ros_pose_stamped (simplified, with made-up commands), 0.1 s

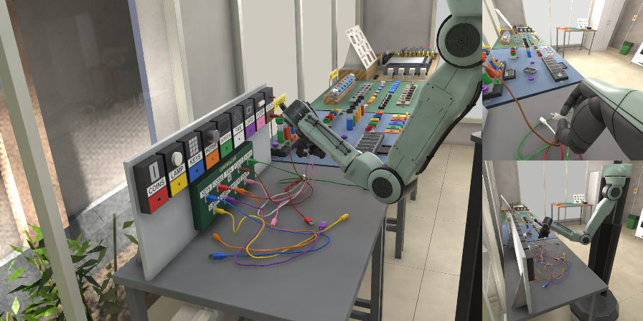R 191 -573 974, 11 -49 -86, -99 -8 -8, 1, tips 20 41 131, 24 67 132, 8 54 75, -14 52 67. Base. Camera 825 768 1550, -26 -89 -36, -95 31 -8
pose: {position: {x: 0.1910, y: -0.5732, z: 0.9739}, orientation: {x: 0.703, y: -0.662, z: 0.214, w: 0.147}}
gripper: {position: 0.0009}
thumb: {thumb_x: 0.0203, thumb_y: 0.0408, thumb_z: 0.1307}
index: {index_x: 0.0244, index_y: 0.0669, index_z: 0.1321}
middle: {middle_x: 0.0082, middle_y: 0.0545, middle_z: 0.0753}
ring: {ring_x: -0.0136, ring_y: 0.0523, ring_z: 0.0674}
base: {forward: 0.0000, left: 0.0000, turn_left: 0.000}

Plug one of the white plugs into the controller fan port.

pose: {position: {x: 0.2339, y: -0.5591, z: 0.9918}, orientation: {x: 0.749, y: -0.612, z: 0.206, w: 0.147}}
gripper: {position: 0.0000}
thumb: {thumb_x: 0.0259, thumb_y: 0.0659, thumb_z: 0.1153}
index: {index_x: 0.0298, index_y: 0.0450, index_z: 0.1167}
middle: {middle_x: 0.0082, middle_y: 0.0544, middle_z: 0.0747}
ring: {ring_x: -0.0136, ring_y: 0.0515, ring_z: 0.0670}
base: {forward: -0.0001, left: 0.0000, turn_left: 0.000}
